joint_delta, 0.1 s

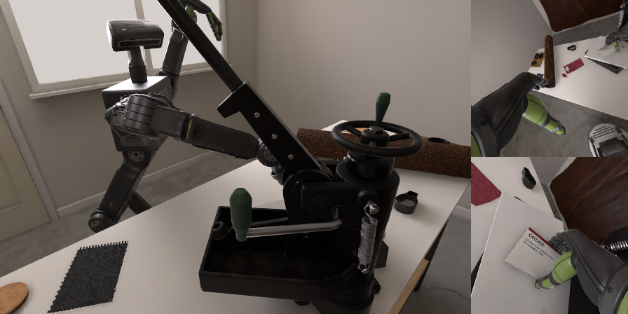R joints -61 127 37 70 -80 34 -162, 615 -473 95, 2 -10 -100, 100 -6 3, 86, tips 14 -6 124, 21 95 126, 4 95 125, -12 89 122, -28 91 108. L joints 155 4 -81 72 114 -108 75, 291 -57 523, 0 0 -100, -100 0 0, 96, tips 15 12 123, 21 -106 124, 4 -106 125, -13 -107 122, -28 -104 102. Torso joints 437. Camera 473 -1025 555, -8 89 -45, 100 7 -4

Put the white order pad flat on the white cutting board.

R509499500502502508498505t500496500i500504500m500504500r500505500l500504499
